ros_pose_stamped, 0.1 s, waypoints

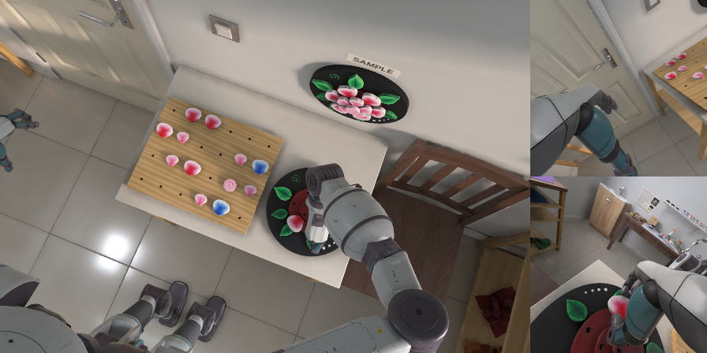R 481 -371 58, 1 0 -100, -99 -16 -1, 27, tips 24 26 134, 25 90 135, 9 56 78. L 379 521 236, 1 0 -100, -100 0 -1, 119, tips 22 14 152, 30 -130 154, 6 -130 154. Base. Camera 288 -267 1412, 21 8 -97, 36 -93 0
right_pose: {position: {x: 0.4814, y: -0.3708, z: 0.0578}, orientation: {x: -0.763, y: 0.647, z: -0.007, w: 0.003}}
right_gripper: {position: 0.0265}
right_thumb: {thumb_x: 0.0241, thumb_y: 0.0260, thumb_z: 0.1337}
right_index: {index_x: 0.0247, index_y: 0.0896, index_z: 0.1354}
right_middle: {middle_x: 0.0087, middle_y: 0.0563, middle_z: 0.0783}
left_pose: {position: {x: 0.3789, y: 0.5212, z: 0.2355}, orientation: {x: -0.707, y: 0.707, z: -0.002, w: 0.004}}
left_gripper: {position: 0.1190}
left_thumb: {thumb_x: 0.0215, thumb_y: 0.0136, thumb_z: 0.1519}
left_index: {index_x: 0.0299, index_y: -0.1296, index_z: 0.1536}
left_middle: {middle_x: 0.0058, middle_y: -0.1301, middle_z: 0.1545}
base: {forward: 0.0000, left: 0.0000, turn_left: 0.000}

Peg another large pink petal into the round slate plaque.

right_pose: {position: {x: 0.4834, y: -0.3700, z: 0.0559}, orientation: {x: -0.761, y: 0.648, z: -0.006, w: 0.003}}
right_gripper: {position: 0.0109}
right_thumb: {thumb_x: 0.0243, thumb_y: 0.0337, thumb_z: 0.1315}
right_index: {index_x: 0.0258, index_y: 0.0825, index_z: 0.1331}
right_middle: {middle_x: 0.0088, middle_y: 0.0563, middle_z: 0.0782}
left_pose: {position: {x: 0.3791, y: 0.5212, z: 0.2352}, orientation: {x: -0.707, y: 0.707, z: 0.000, w: 0.000}}
base: {forward: 0.0004, left: 0.0004, turn_left: 0.000}
